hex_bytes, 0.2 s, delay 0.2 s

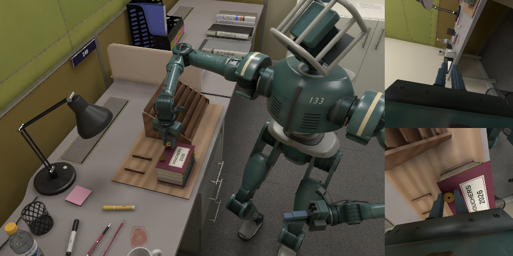R -114 929 935, 1 100 0, 90 -1 -44, 25. L 293 918 571, -100 8 -2, 8 100 0, 13. Base. Camera 1047, -1 67 74, 100 2 0

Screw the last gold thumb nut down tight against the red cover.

8008008008017F7D48FFF800800800800800800E11800800800
